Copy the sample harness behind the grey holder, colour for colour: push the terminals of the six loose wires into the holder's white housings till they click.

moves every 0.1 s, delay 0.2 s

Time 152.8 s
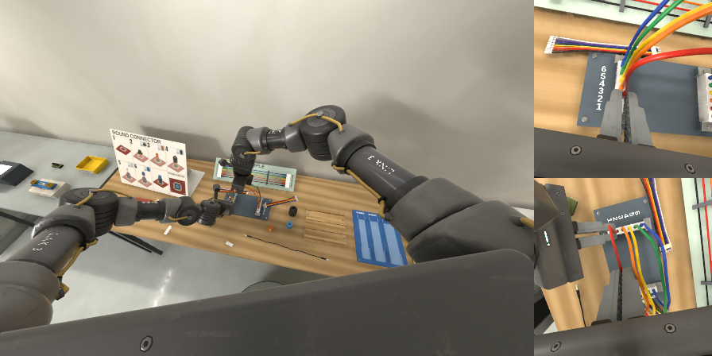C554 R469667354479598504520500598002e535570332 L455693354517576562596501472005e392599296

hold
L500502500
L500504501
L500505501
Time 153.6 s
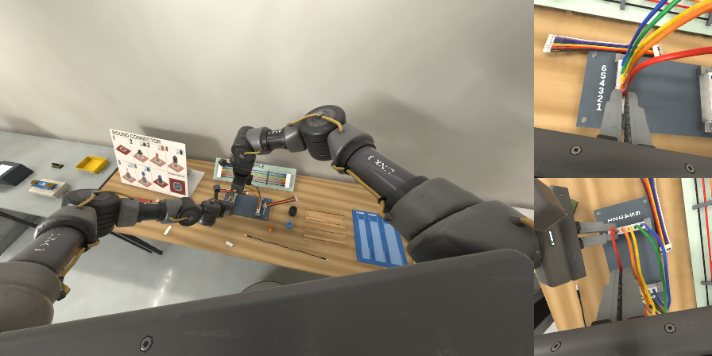C554 R469667354479598504520500598002e535570332 L455694355517576562596501472005e393601296

hold
hold
L500505499
L500510499
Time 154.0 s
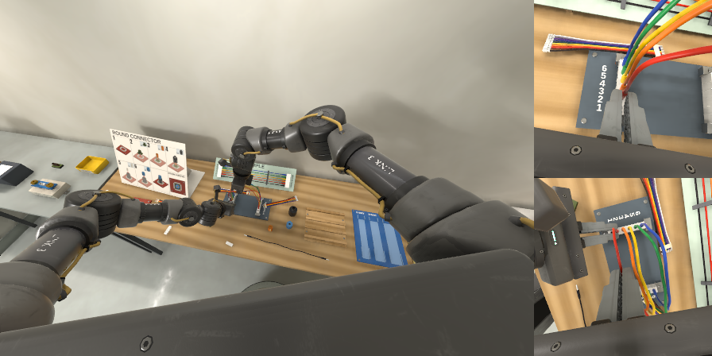C554 R469667354479598504520500598002e535570332 L455695355517576562596501472005e394601296

L500513498
L500514498
L500514497
hold
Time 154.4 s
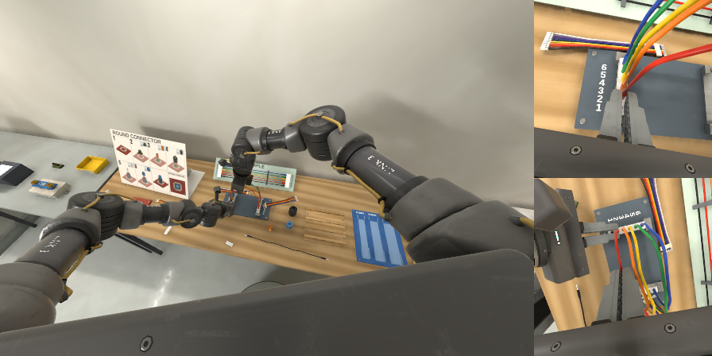C554 R469667354479598505520500598002e534570333 L455697355517575563596501473005e394603296

L500506499
L500501499
hold
hold
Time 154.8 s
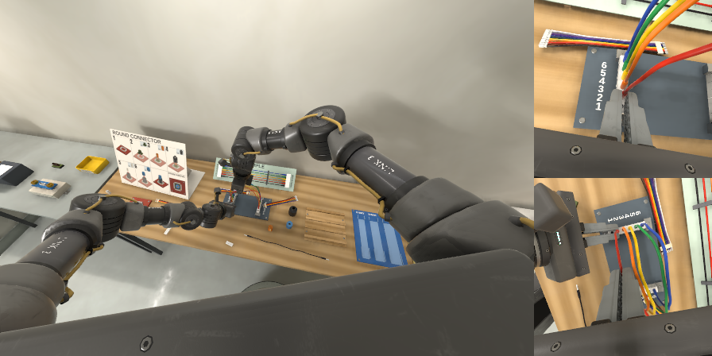C554 R469667354479598504520500598002e535570332 L455698355517576563596501472005e395603295

hold
R500499500500499500518 L500500499499500500515
hold
R500500500
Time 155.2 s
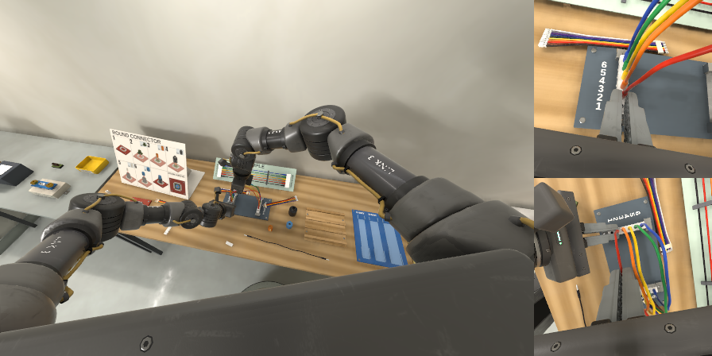C554 R469667354479598504520500598002e535570332 L455698355517576563596501472005e395603295

L500500500
R501499499 L500499500
R501495499 L499497495
R502489498 L497492488e490494499
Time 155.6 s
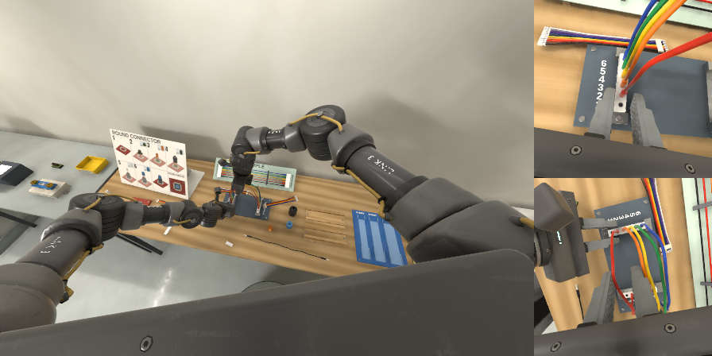C554 R469667354479598504519500598020e535570332 L456698354517577562596501472020e395603295

R506484492500501500500 L492483477e479488496
R512482484500501500518 L489475468500500500513e471484492
R521486473500502500500 L486470463e466483488
R529493463 L487468465e468483487
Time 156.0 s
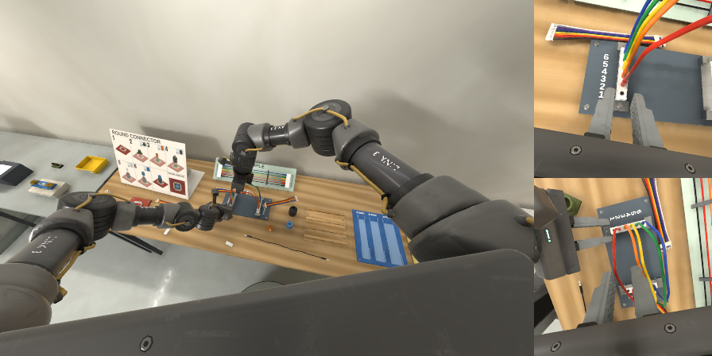C554 R472662351479598504520500598024e539566334 L453692346517577562596501472020e388599293

R535504457500502500500 L490474474e475486489
R537512456500502500500 L494482484e485490493
R538521458499502500500 L497492493
R538527461499502500500
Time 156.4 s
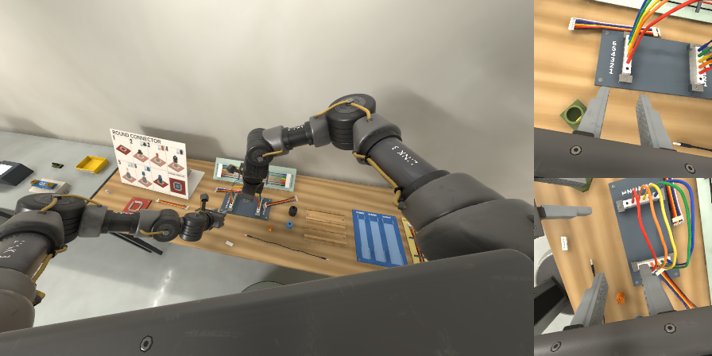C554 R484662336479598506522499597038e553567337 L449682336517577562596501472033e378594289

R537533463500503500500e527525496
R537535464500503500500
R537537465
R536537466499502500500
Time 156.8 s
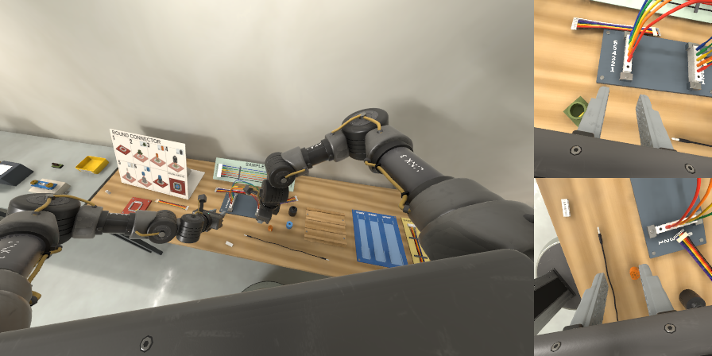C554 R498673321479598506526499597038e564576335 L448681335517577562596501472033e377593289

R532535470
R528531474500502500500
R520523481
R512515488
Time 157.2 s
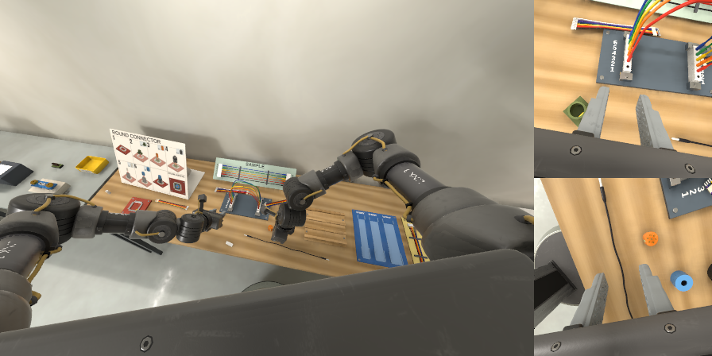C554 R511687309480598506528500596038e575589330 L448681335517577562596501472033e377593289

R506507495
hold
hold
hold
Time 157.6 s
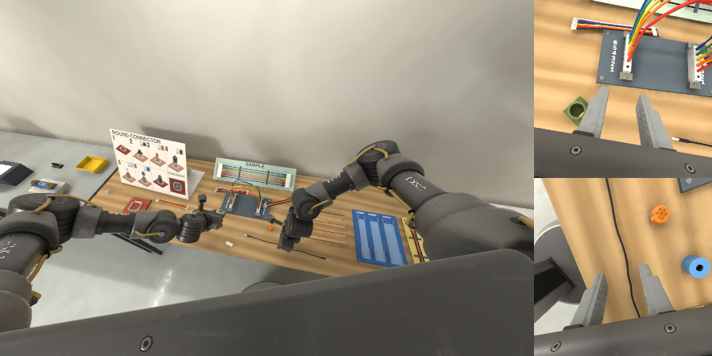C554 R514691306480598507529499596038e578593328 L448681335517577562596501472033e377593289

R499507500500501500478e496502499
R499516501500502500500
R499528501500503500500
R499534502500504500500
R499532502
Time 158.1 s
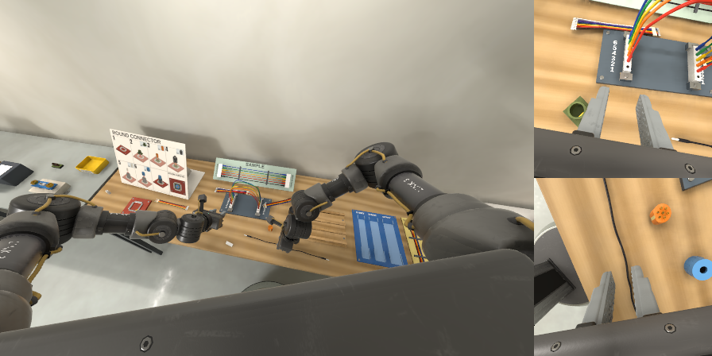C554 R514697306480598507531500595016e577596326 L448682335517577562596501472033e377593289

R500524501500502500500
R500515500e496508496
R500509500
hold
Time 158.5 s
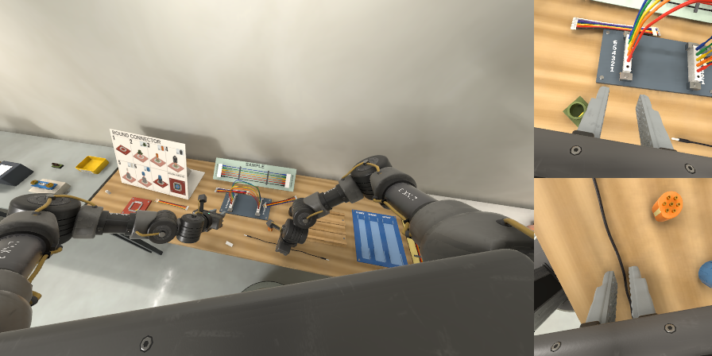C554 R514707307480598507534500594016e576602323 L448682335517577562596501472033e377593289

R500502500
hold
R500502500500500500484
L500500500
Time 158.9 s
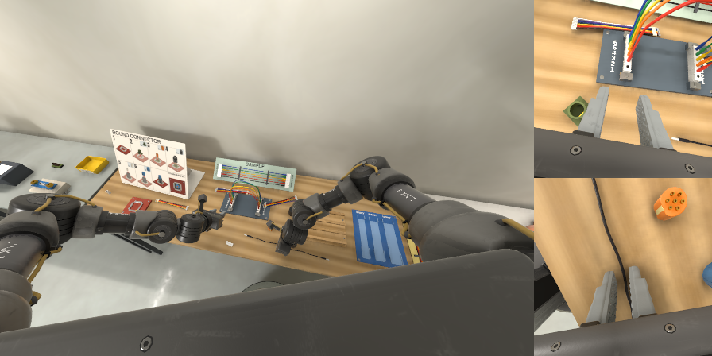C554 R514708307480598507534500594016e576602323 L448681335517577562596501472033e377593289

R500502501
hold
hold
hold
R499498501 L500500500500500500507
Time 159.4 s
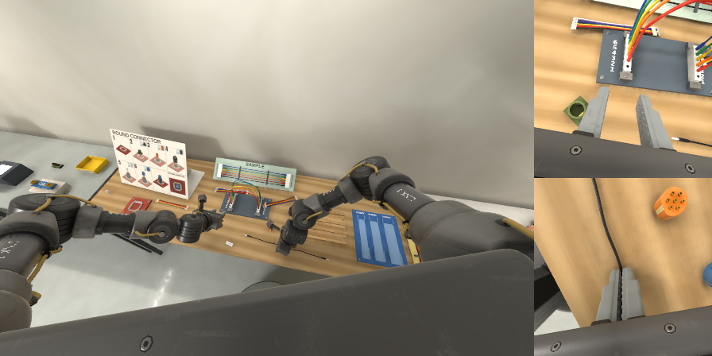C554 R514708307480598507534500594002e576602323 L448681335517577562596501472033e377593289

R498494501
R495484502
R494475502 L500500500
R492465503e494479513
R490457503500499500500e491473516
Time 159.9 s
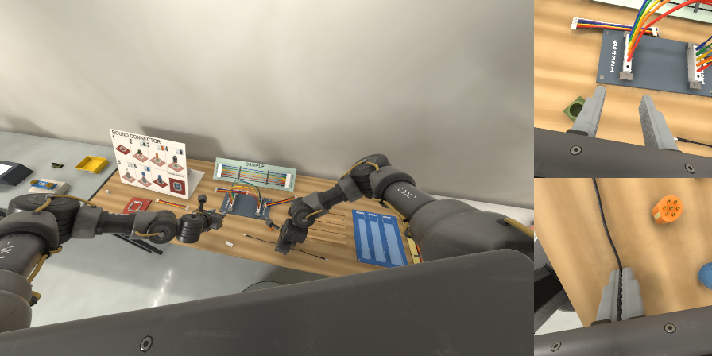C554 R512702307480598507534500594002e575600324 L448681335517577562596501472040e377593289

R487448504e487465519
R486442504500499500500e484460519
R486437505500499500500e480454519
R485436505500498499500
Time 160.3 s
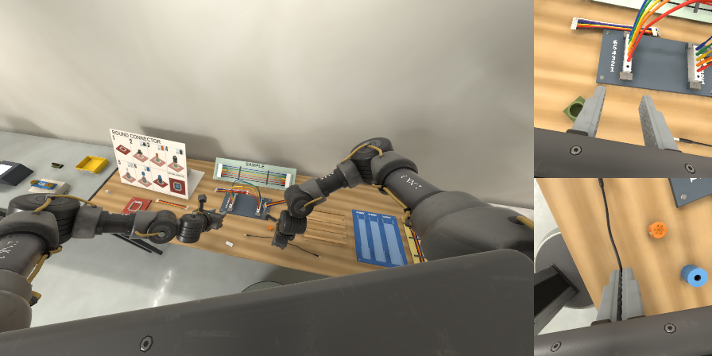C554 R508686308480598507533500594002e573591329 L448681335517577562596501472040e377593289

R484439509500498499500
R481443513500498499500 L501499500
R478450519500497500500 L504501500
R475458524500496500500 L510502499
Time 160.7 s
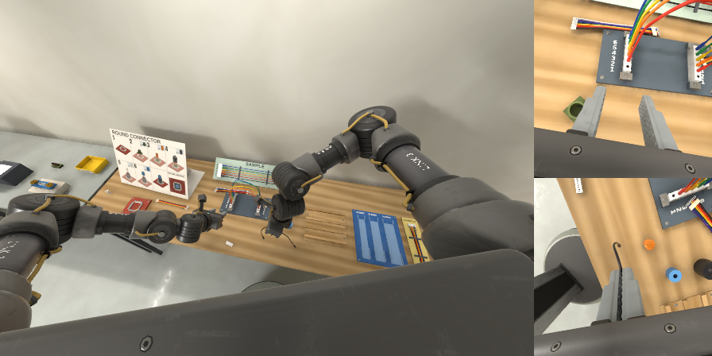C554 R502659312480598507531499595002e564568337 L448681335517577562596501472040e377593289

R471468531499496500500e485469502 L519505498500500499500
R467477536499496500500e483476501 L528506497
R462487541500495500500e477486499 L535508496500500498500
R460497542501495500500e471497497 L540509495500500498500
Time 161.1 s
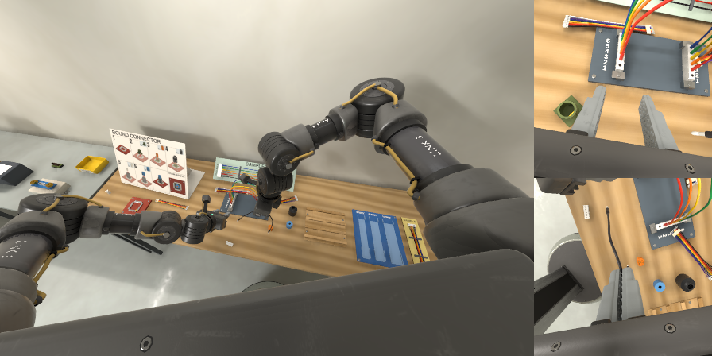C554 R491646323480598505525500597002e558556339 L455683334518577562596500472040e382597291

R461503538501496501500e468502496 L543511496500500498500
R465505532e471502495 L543510499500500498500
R471507525501499501500 L539510501
R476508518501499500500 L533508502499500499500
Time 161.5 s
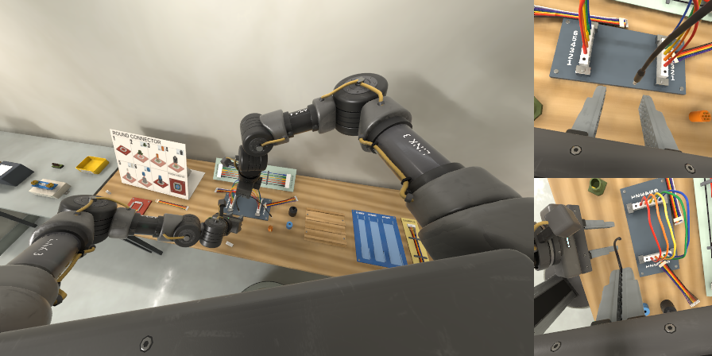C554 R476646338480598504520500598002e547556337 L471688333520576562596497472040e395604293

R484508511 L525506502
R489505506 L516504501500500499500
R495502503 L507502501e505502504
R498501501
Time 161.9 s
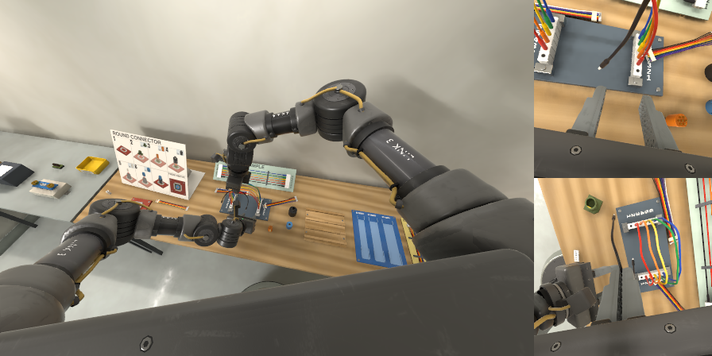C554 R469649343480598505519499598002e540558335 L481691334521576561596496473040e402609294

hold
hold
hold
hold
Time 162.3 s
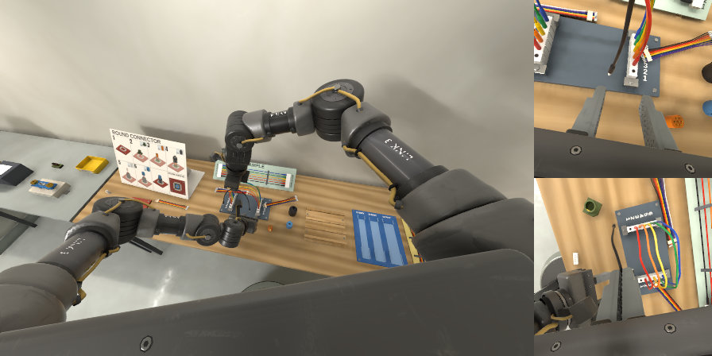C554 R468648344479598505519499598002e538557335 L482690334521576561596496472040e403608295

hold
hold
hold
hold
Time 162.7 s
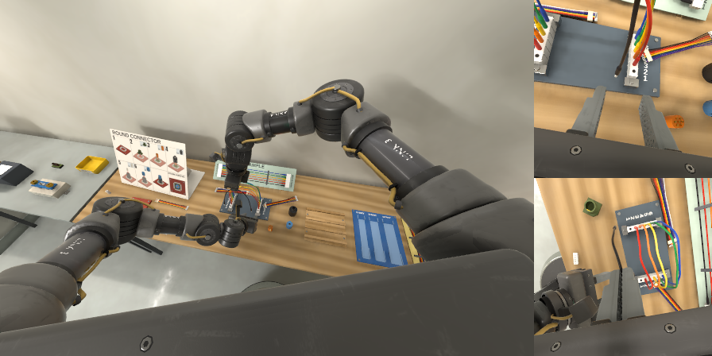C554 R468649344479598505519499598002e538557335 L482690334521576561596496472040e403608295

hold
hold
hold
hold
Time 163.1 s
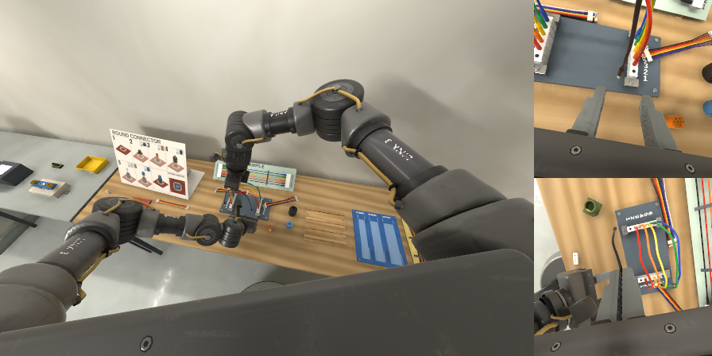C554 R468649344479598505519499598002e538557335 L482690334521576561596496472040e403608295

hold
L500500504
L501501508500500500482
L501503514
L501505517500501501500
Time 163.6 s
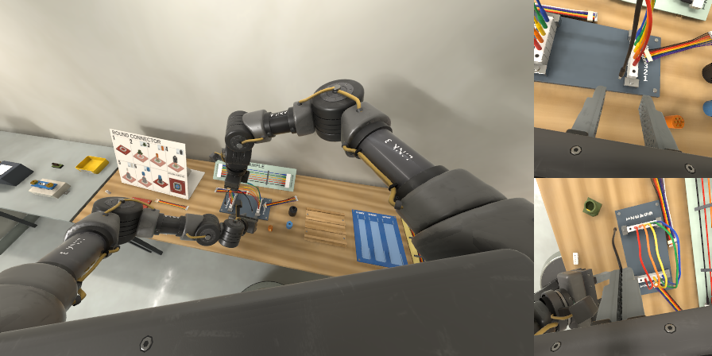C554 R468649344479598505519499598002e538557335 L482690335521576562596496473040e404608295

L501504517
L502502512
L501501506
hold
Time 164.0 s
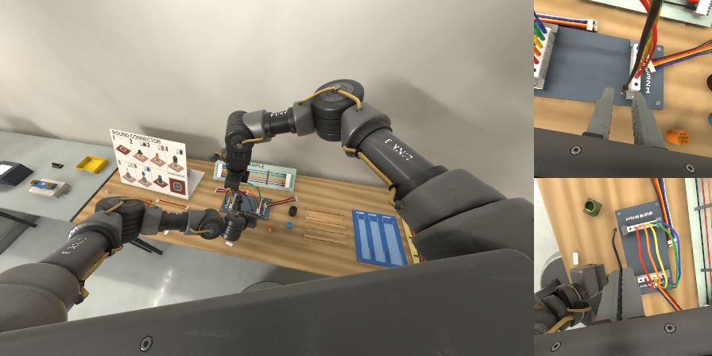C554 R468649344480598505519499598002e538557335 L482692341521576561596497472022e406609296

hold
L500500500501500500478
hold
hold
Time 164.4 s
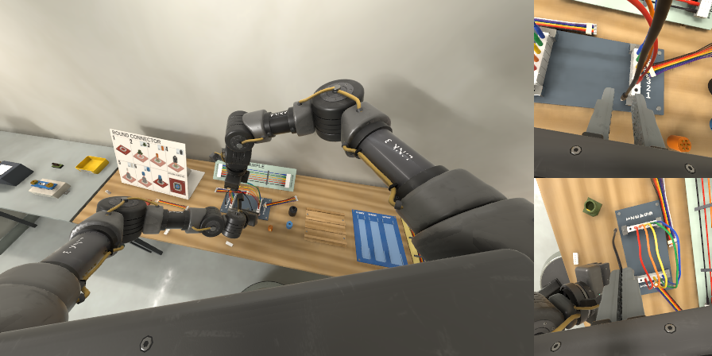C554 R468649344479598505519499598002e538557335 L482692342521576562596497472022e406609296

hold
hold
hold
R501501500
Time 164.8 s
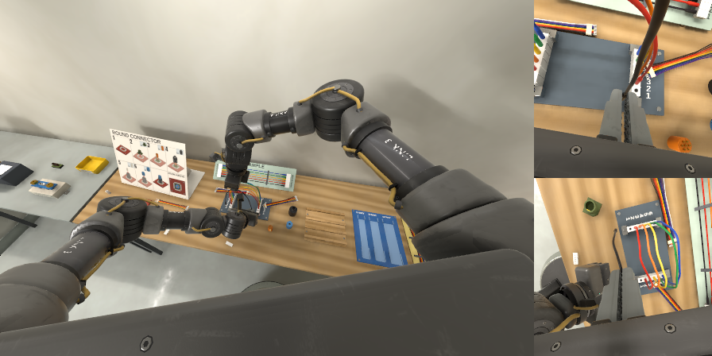C554 R468649344479598505519499598002e538557335 L482692342521576562596497472005e406609296

R502506499 L503500501500500501500
R505512499 L507500502e509500504
R508521499 L513501504500499502500e515502505
R510526499 L516501506500500503500e518503504
R510525498 L516501505e517504502
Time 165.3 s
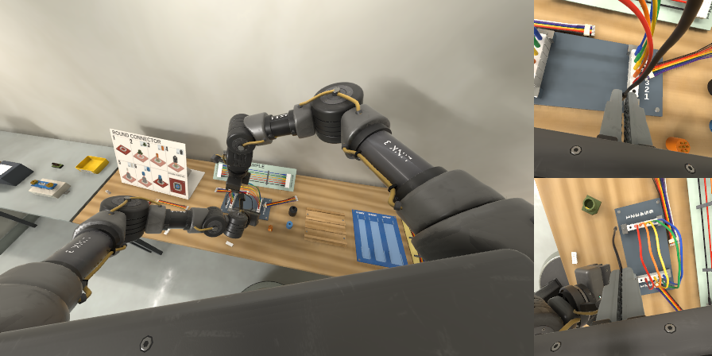C554 R470653344480598505519499598002e540560335 L485692343520576562596498472005e409609297

R507518498 L511500504500500502500e513502501
R503510498 L505501501e507502501
L502500500
hold
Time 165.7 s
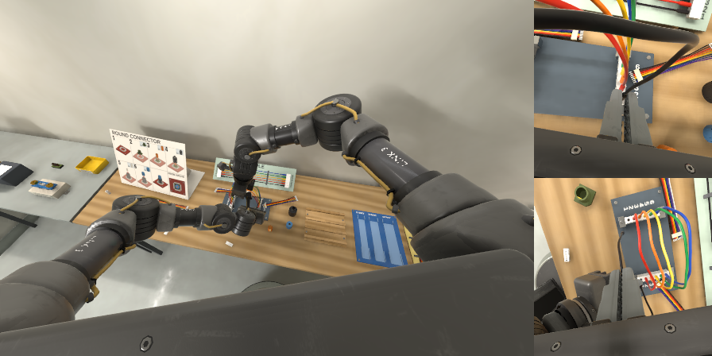C554 R472661343479598505519499598002e541566335 L489692344517576562596501472005e414610297

hold
R501500500
hold
hold
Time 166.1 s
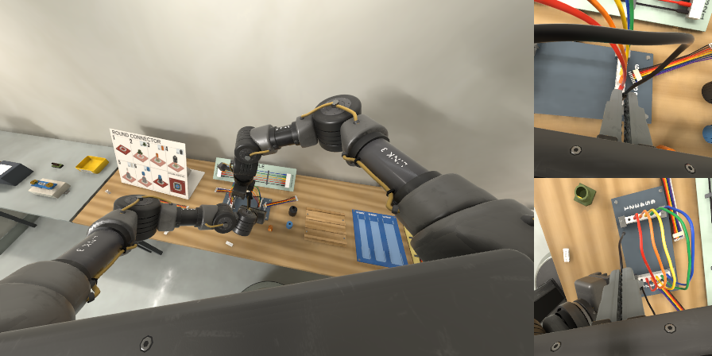C554 R472660343480598505519499598002e541565335 L489692344517576562596501472005e415610298

hold
R500500500
hold
R501500500
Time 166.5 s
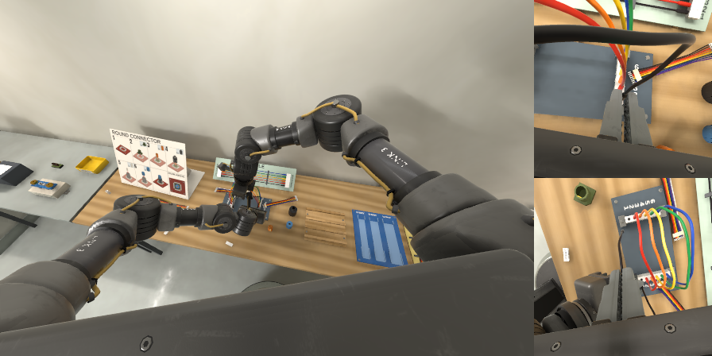C554 R472660343480598505519499598002e541565335 L489692344518576562596501472005e415610298

hold
hold
hold
L499502501
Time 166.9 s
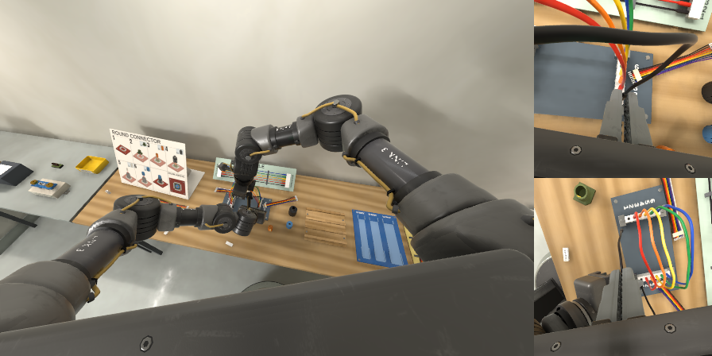C554 R473661343479598505519499598002e542566335 L489692344517576562596501472005e414610298

L499504502
L500505503
L500504502
L500504501
L500504499
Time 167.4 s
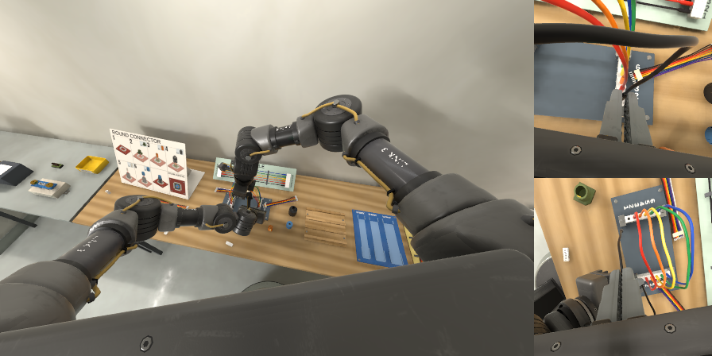C554 R473661343480598505519499598002e542566335 L489694345518576562596501472005e415611297

hold
hold
hold
L500505499
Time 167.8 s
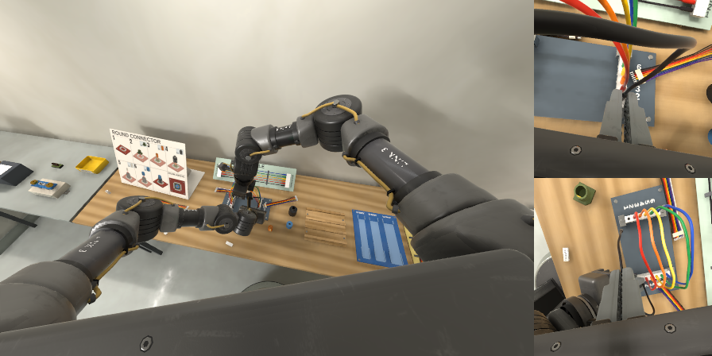C554 R473661343480598505519499598002e542565335 L489695345517576562596501472005e416611297

L500509499
L500512498
L500512498
L500511498
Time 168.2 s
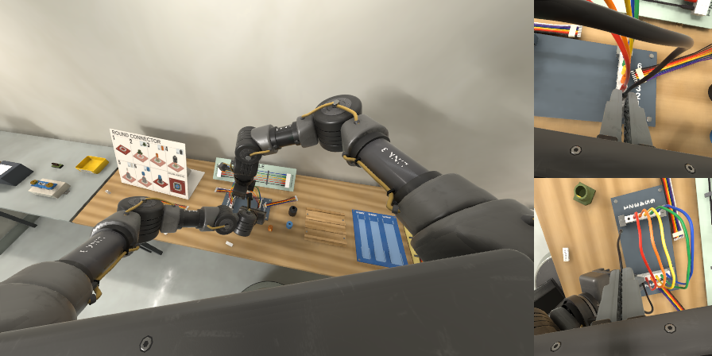C554 R473660343480598505519499598002e542566335 L489696346518576563596501472005e417612297

L500508498
L500505498
L500501499
L500500499
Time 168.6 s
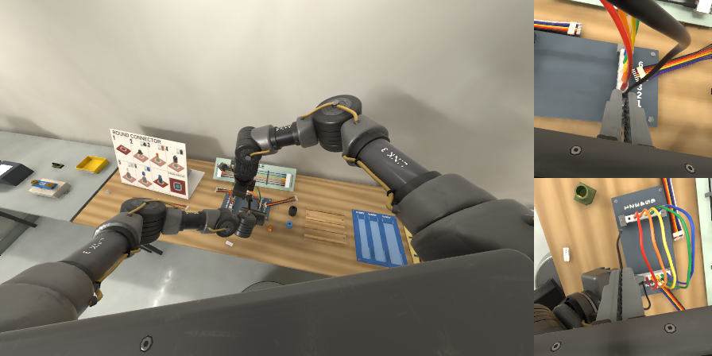C554 R473661343480598505519499598002e542566336 L489698346518575564596501473005e417613297

hold
hold
L500500499500500500515
hold
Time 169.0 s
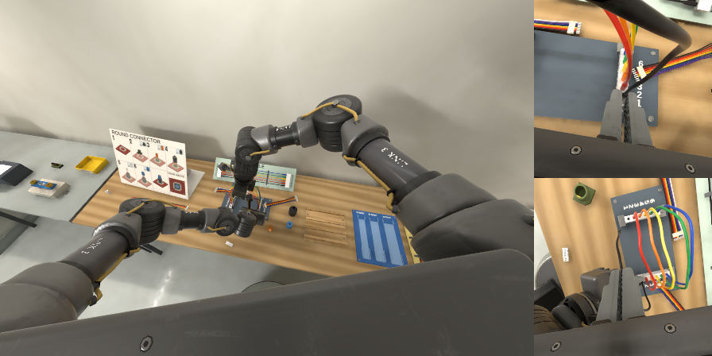C554 R473661343479598505519499598002e542565335 L489697345518576562596501472005e417612296

hold
hold
L500499499
L499496493e497497502
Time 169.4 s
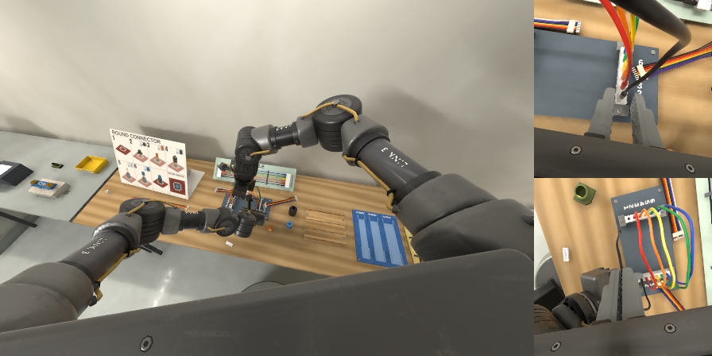C554 R473660343480598505519499598002e542565335 L489698345518576562596501472020e417612296

L495493486500500501500e491495501
L484488480500500503500e482493500
L472487478501500505513e474492498
L460489485501500507500e469488499
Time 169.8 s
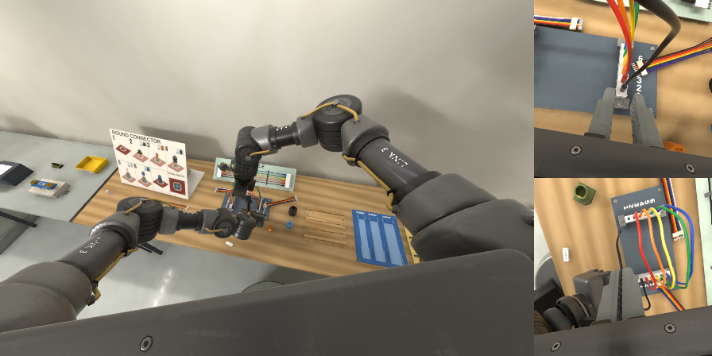C554 R473661343479598505519499598002e541566335 L488696342517576562596501472020e415612297

L451494495501500508500e468486499
L448497506501500508500e469484499
L451499510501500507500e473485498
L462499513501500505500e480487499
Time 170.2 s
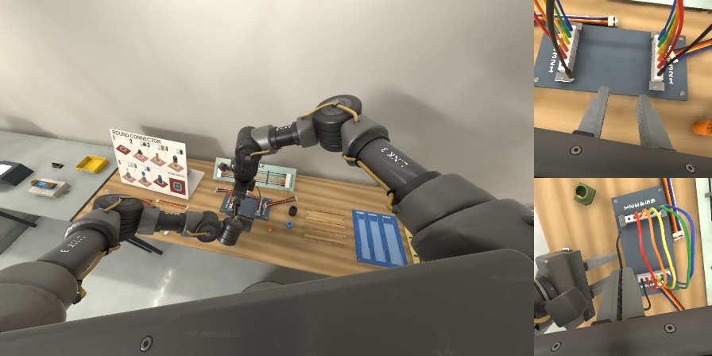C554 R473661343480598505519499598002e542566335 L470692337509577563595512472033e401606296

L476499511501500503500
L489499507
hold
hold
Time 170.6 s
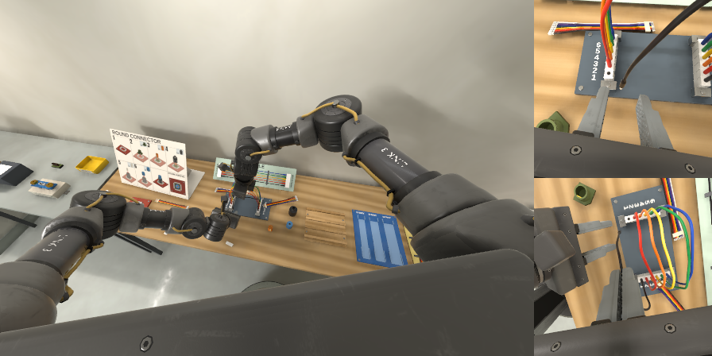C554 R473661343480598505519499598002e542566335 L459692342505576564595517472033e395602296

hold
L501501503500499499489
L502501506
L503501508500499498500
L503501507499500498500
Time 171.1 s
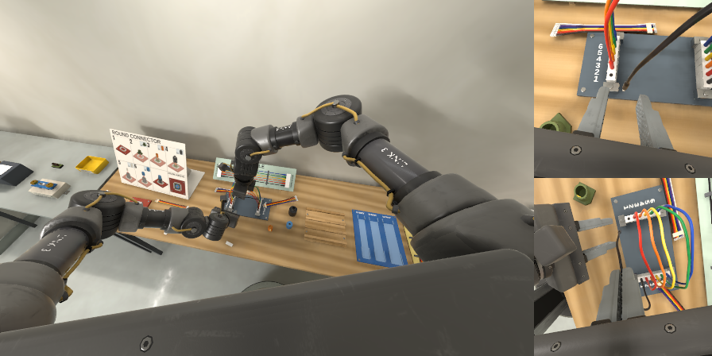C554 R473661343480598505519499598002e542566335 L459692343505576565595516473022e395602296

L502501505
hold
hold
L500500500500500500478
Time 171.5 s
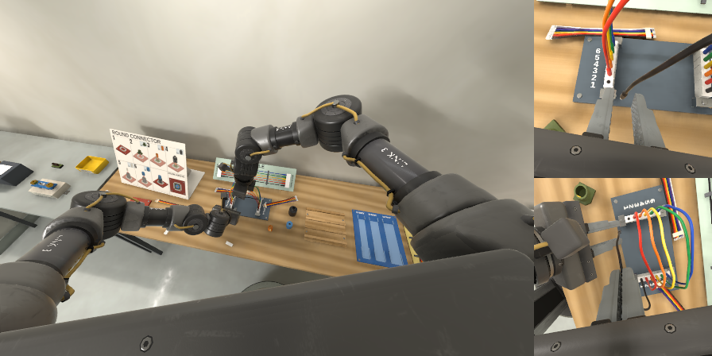C554 R473661343479598505519499598002e542566335 L459692345507577564595514473022e396603296

hold
hold
hold
hold
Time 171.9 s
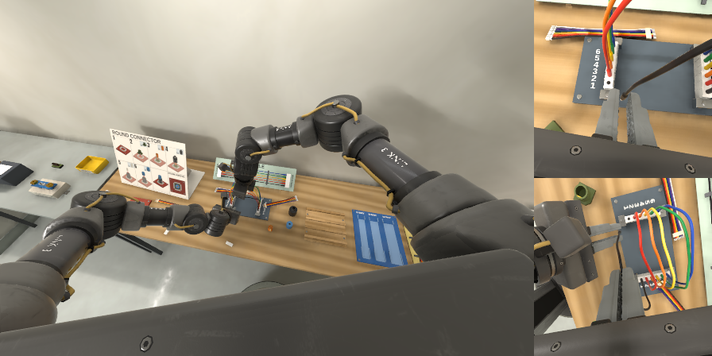C554 R473661343480598505519499598002e542566335 L459692345507577564595514473005e396603296

hold
R500500501
R498503504 L498500502500500498500
R496507508 L496500506500500496500
R494511513 L492500511499500493500
R492514516 L490500513498500492500
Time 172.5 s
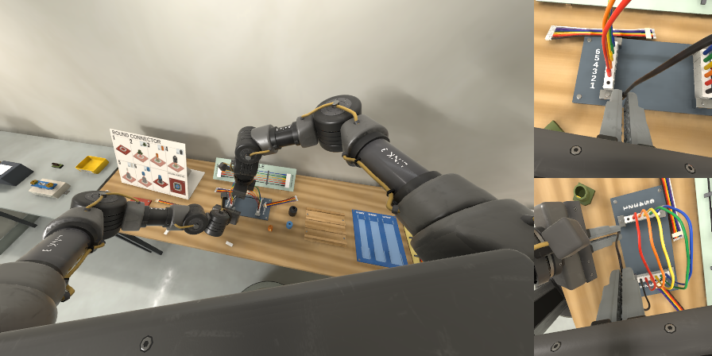C554 R472661344479598505519499598002e540566335 L459692346508577564595513473005e395602296

R493513516 L490499512498501492500e489493499
R495510512 L493499509499501494500e493494500
R497505507 L496499505
hold
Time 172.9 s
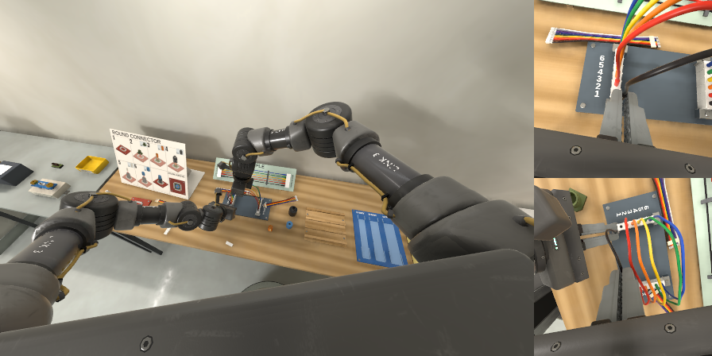C554 R470666350480598505519499598002e536570333 L456692350516577562596503472005e391600295

hold
hold
L500500500500500499500
hold
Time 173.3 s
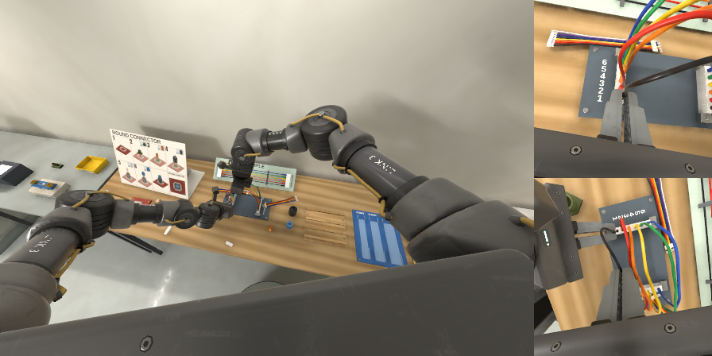C554 R469667351479598505519499598002e535570332 L455692351517577562596501472005e391600295

hold
hold
L500502501
L499504502
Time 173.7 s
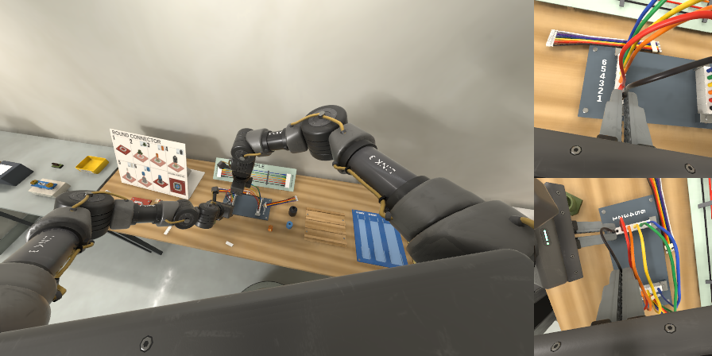C554 R469667351480598505519499598002e535570332 L455692351518576562596500472005e391600295

L500505502
L500505502
L501504501
L500504500
